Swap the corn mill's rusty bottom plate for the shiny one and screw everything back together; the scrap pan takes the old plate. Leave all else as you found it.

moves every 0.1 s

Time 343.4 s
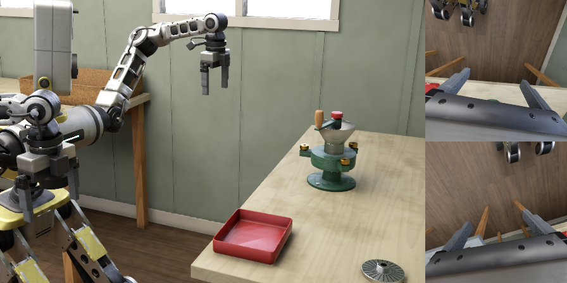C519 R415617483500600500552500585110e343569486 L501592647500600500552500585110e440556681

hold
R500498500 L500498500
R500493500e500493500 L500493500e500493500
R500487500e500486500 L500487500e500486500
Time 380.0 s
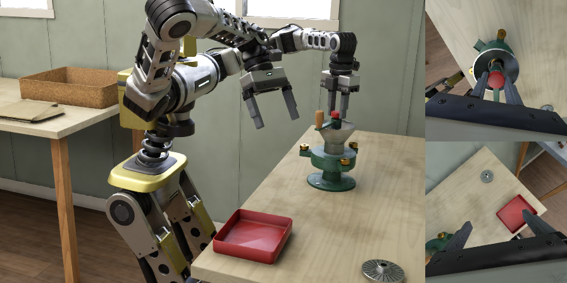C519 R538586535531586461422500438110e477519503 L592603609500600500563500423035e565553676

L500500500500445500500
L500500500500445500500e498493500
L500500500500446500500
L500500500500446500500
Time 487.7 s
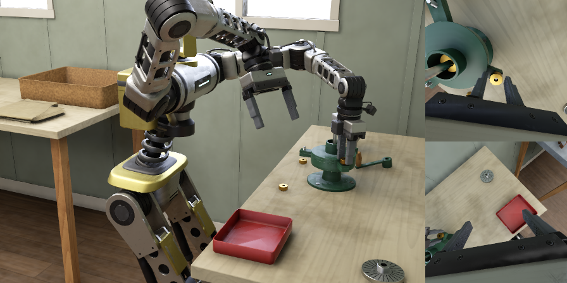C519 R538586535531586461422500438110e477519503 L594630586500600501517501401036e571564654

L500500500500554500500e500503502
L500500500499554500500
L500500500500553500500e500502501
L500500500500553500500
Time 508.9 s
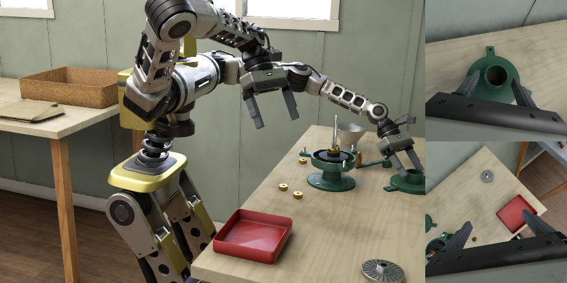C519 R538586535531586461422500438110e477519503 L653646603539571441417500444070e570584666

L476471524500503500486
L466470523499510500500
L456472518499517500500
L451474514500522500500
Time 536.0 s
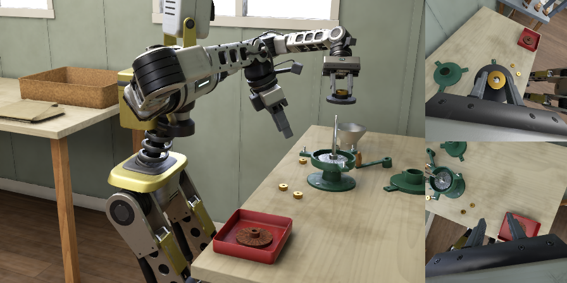C519 R543593539542590507516501401046e472545482 L596589619490571430401500514038e549564705

R497498494 L485505466499505500500e511494487
L490509476499503500500
L495509488
L499508497
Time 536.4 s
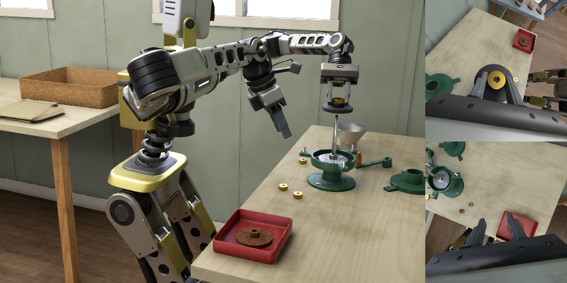C519 R542593538542591507516500401046e470546481 L591593607486571431402500520038e553562700

L500504501
hold
L500499501
hold
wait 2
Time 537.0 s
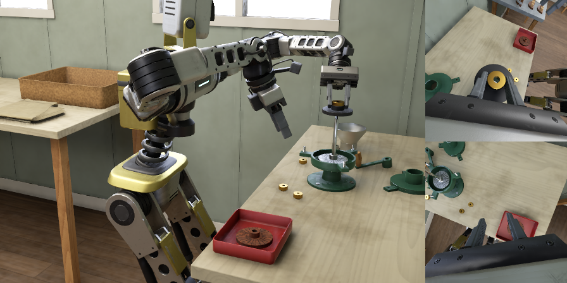C519 R542593538542591507515500401046e470546481 L591594607486571431402500520038e553563701

hold
hold
L499498500
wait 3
L500500501
L500503501
L500510501
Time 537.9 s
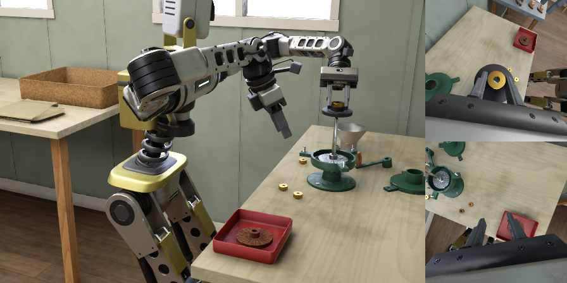C519 R542593538542591507515500401046e470546481 L591596607486571431402500520038e553563701

L500517500
L500528500
L500537501
L500542501
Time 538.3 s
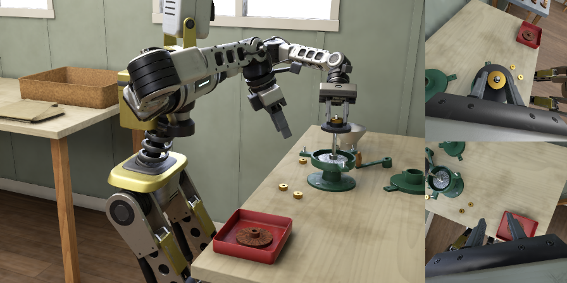C519 R542593538542591507515500401046e470546481 L592610607486570430402500520038e553567701

L499542501e501509500
L499538500
L500531500
L500522501
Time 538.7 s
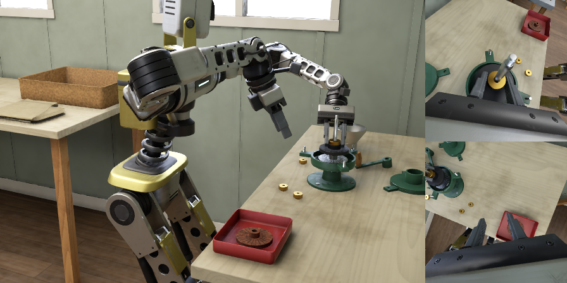C519 R542593538542591507515500401046e470546481 L591626607486570430402500520038e554572700

L500512501
L500504500
hold
hold
hold
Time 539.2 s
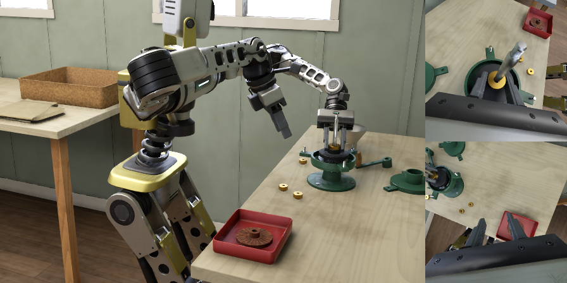C519 R542593538542591507515500401046e470546481 L591629607486571431402500520038e555573700

L500502501
L500505500
L499505500
L499503500
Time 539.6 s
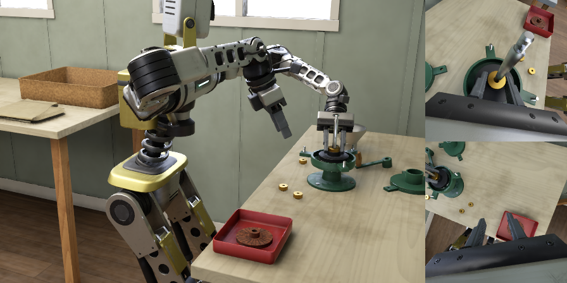C519 R542593538542591507515500401046e470546481 L591631607486571430402500520038e555574700

hold
L500500501
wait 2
L500500500500500500519
hold
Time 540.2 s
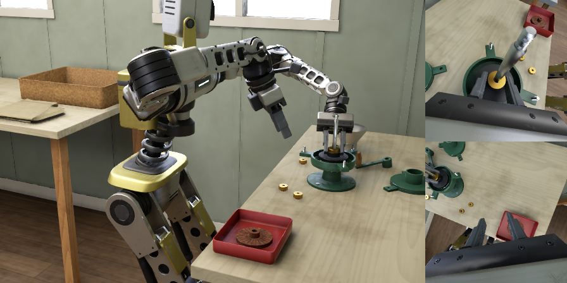C519 R542593538542591507515500401046e470546481 L591631607486571431402500520038e555574700

hold
hold
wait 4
L500501500
hold
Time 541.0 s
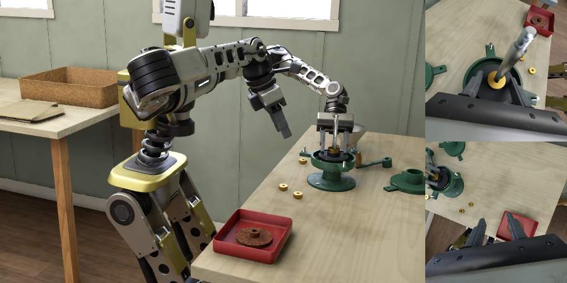C519 R542593538542591507515500401046e470546481 L591632607486571431402500520057e555574700

hold
hold
L501495505
L502488511
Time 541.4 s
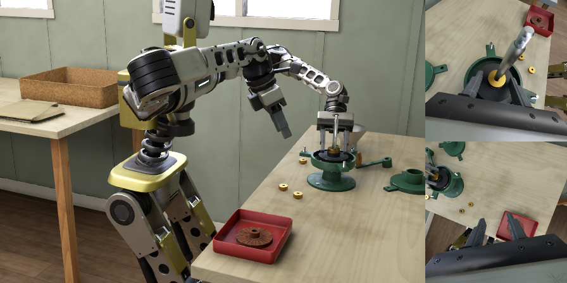C519 R542593538542591507515500401046e470546481 L592630609486571431402500520057e555574700

L504481518
L509479522500499500514
L523484519500494500500
L537492513500488500500
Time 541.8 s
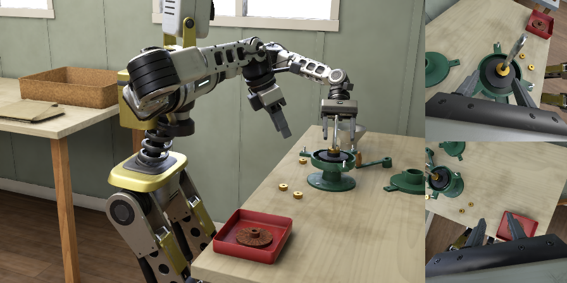C519 R542593538542591507515500401046e470546481 L599623617491570430401500513071e551572704

L548499506500482500500e508495490
L553505501501476500500
L555509499501473500500
L555512498500472500500
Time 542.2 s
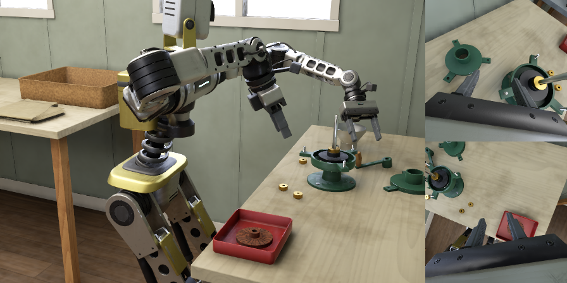C519 R542593538542591507515500401046e470546481 L623625618516571431403500477071e556571698

L554515496500473500500
L551517493500475499500
L544520489500481499500
L535521487500488499500
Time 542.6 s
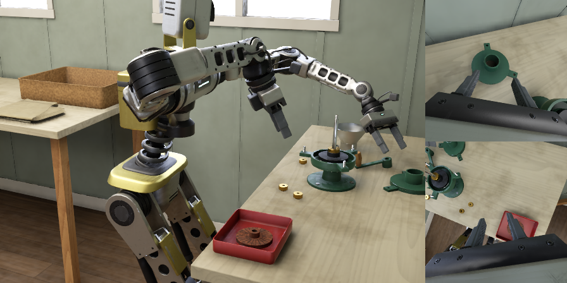C519 R542593538542591507515500401046e470546481 L643633614537571440415500448071e564573687

L521518488500494500500
L510513490
L503507495
hold
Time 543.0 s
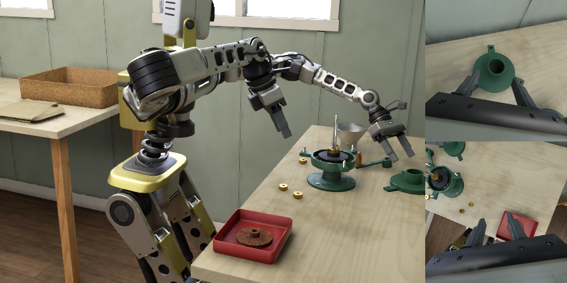C519 R542593538542591507515500401046e470546481 L648637611539571441417500445071e567577679

L500500500
hold
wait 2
L503503495
L507506489e505501484
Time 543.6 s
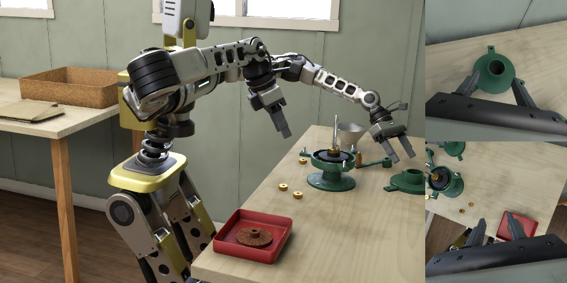C519 R542593538542591507515500401046e470546481 L649638610539571441417499445071e567578678

L512511481e507507473
L516515477
L512521482
L507520490500499499500
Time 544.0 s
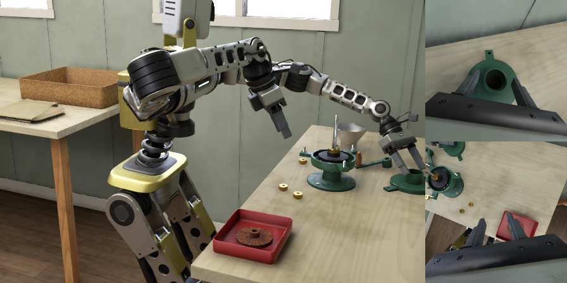C519 R542593538542591507515500401046e470546481 L654645602539571441417500445071e570584664

R500500501 L503516497
L501510499
L500505500
hold
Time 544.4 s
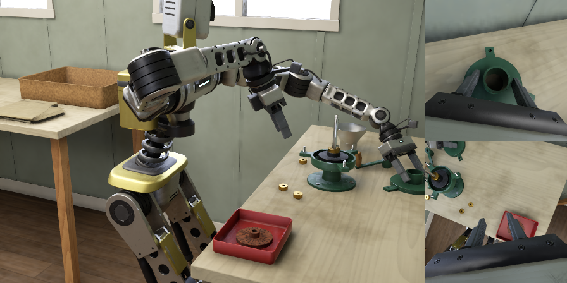C519 R542593538542591507515500401046e470546481 L654649601540571441417500444071e570588661

hold
L500500500500500500469
hold
hold
hold
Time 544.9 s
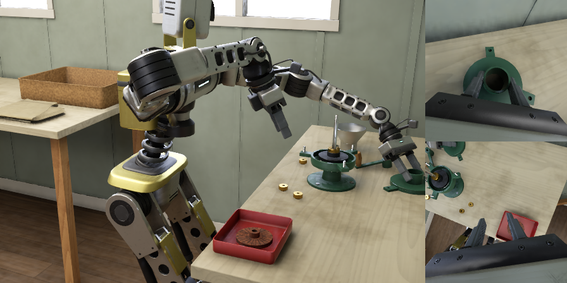C519 R542593538542591507515500401046e470546481 L654649601540571441417500444051e570588661

hold
hold
L500491500
L499480500
L498461502500502500500
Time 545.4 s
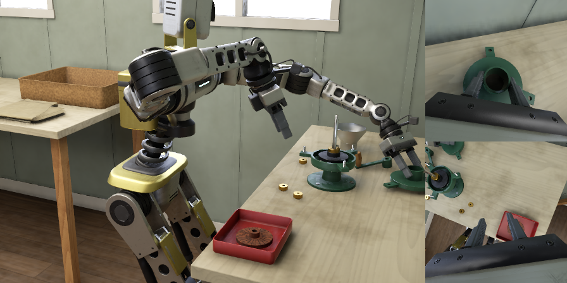C519 R542593538542591507515500401046e470546481 L654645601539571442417500445051e570585663

R499499500 L493448505500505500500
L487444509499509499500
L481446510499513499500e493474527
L476449512499515499500e491475527
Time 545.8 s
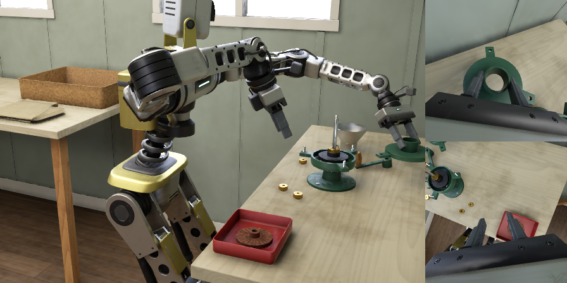C519 R542593538542591507515500401046e470546481 L649625605531571437410500456051e569573673

L471451513499516500500
L465455513499516500500
L461456512499517499500
L458459510499517499500
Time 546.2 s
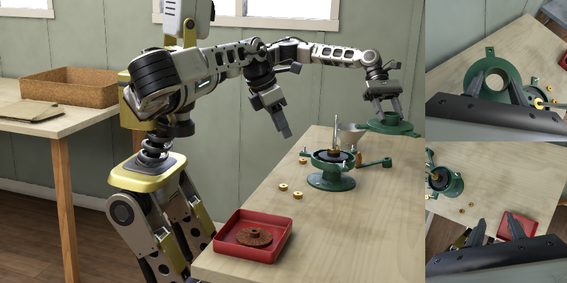C519 R542593538542591507515500401046e470546481 L632603611513571431402500482051e564566685

L455462507499517500500
L452465504499517500500e486489520
L450468501499516500500e487491518
L448473497499516500500e487492516
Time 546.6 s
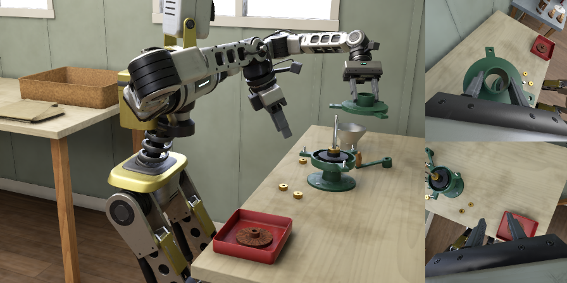C519 R542593538542591507515500401046e470546481 L611590612496571430400500506051e558561694

L448479493499514500500e489496514
L453490489499510500500e491501512
L462504489500506500500e493502509
L478523492e496508507
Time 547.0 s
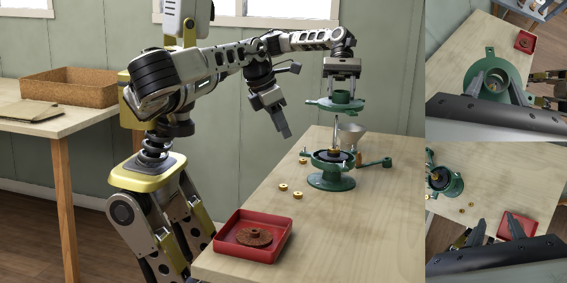C519 R542593538542591507515500401046e470546481 L594588608487571431402500518051e553561700

L491539496499502500500e499512504
L498548500
L500549501
L499543501
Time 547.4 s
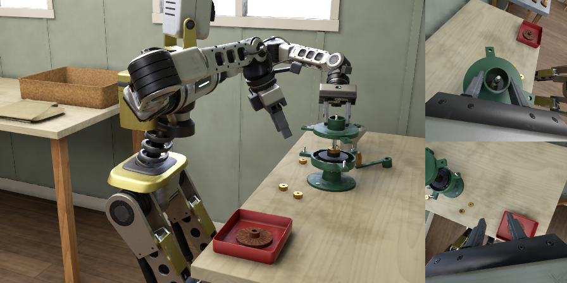C519 R542593538542591507515500401046e470546481 L591611607486571431402500520051e553567701

L499534501
L500522500
L500512500
L500504501
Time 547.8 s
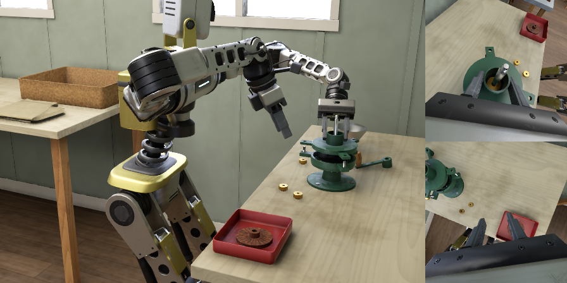C519 R542593538542591507515500401046e470546481 L591621607486571431402500520051e554571701

L500500501
hold
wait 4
L499497500
hold
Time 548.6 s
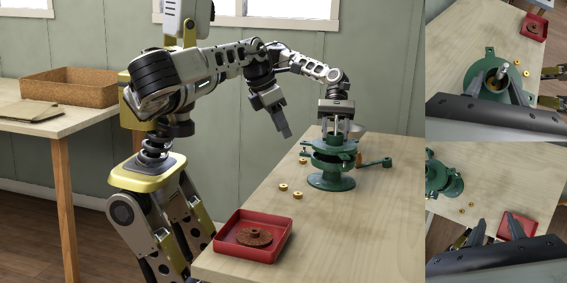C519 R542593538542591507515500401046e470546481 L591621607486571431402500520051e554571701

L500497500
hold
hold
L499500500
L499503500499499501500
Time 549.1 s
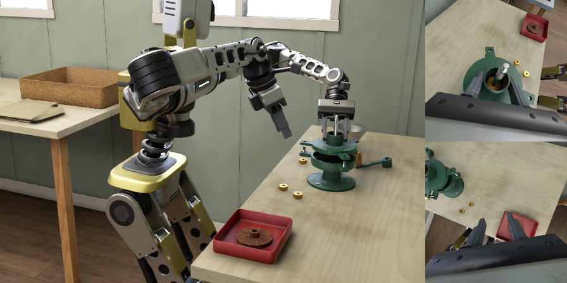C519 R542593538542591507515500401046e470546481 L591621607486571431402500520051e554571701

L500504501
L500503501
L500502500
L499502500
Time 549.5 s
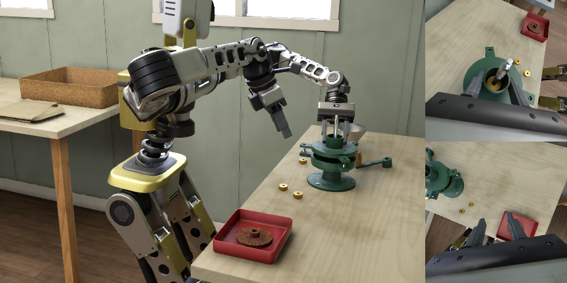C519 R542593538542591507515500401046e470546481 L591623607486570430402499519051e554572701

hold
hold
hold
L500503500
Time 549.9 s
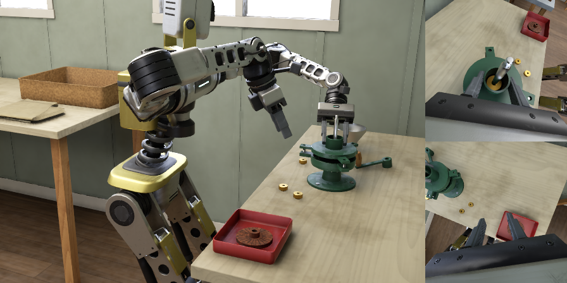C519 R542593538542591507515500401046e470546481 L591624607486570430402500519051e554572701

L500507500
L500507500
L500505500
hold
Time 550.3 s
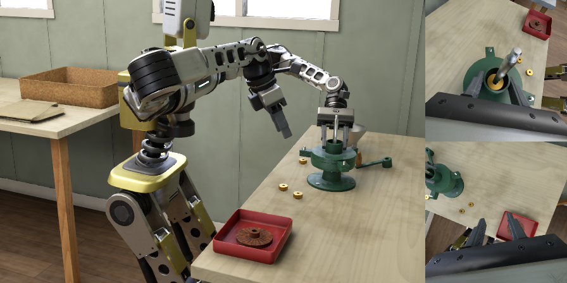C519 R542593538542591507515500401046e470546481 L591627607486570430402500519051e554573701

hold
hold
L500500500500500500519
hold
hold
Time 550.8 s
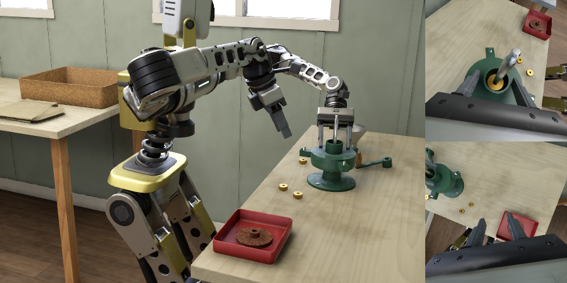C519 R542593538542591507515500401046e470546481 L591627607487570430402501519070e554573701

L499502501
Le500495499
hold
hold
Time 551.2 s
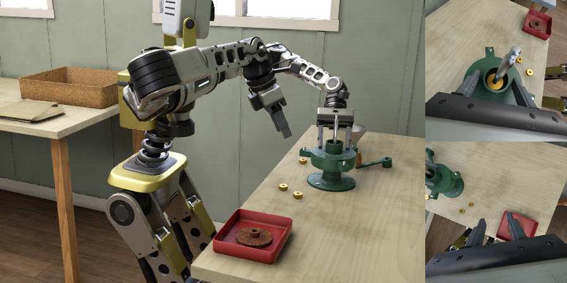C519 R542593538542591507515500401046e470546481 L591627607486570430402500519070e554572700

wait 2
L500500500
L500499501
L501494505
L502488511
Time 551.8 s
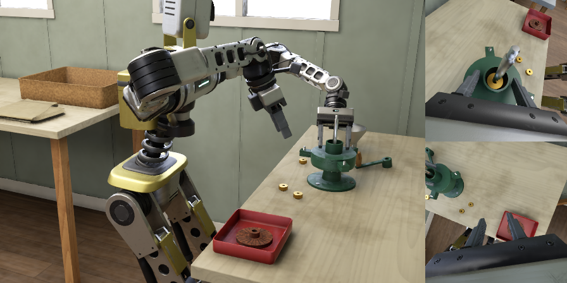C519 R542593538542591507515500401046e470546481 L591626608486570430402500519070e554572701

L503483517
L501480521501501500472
L487484519502503500500
L470490514504506499500
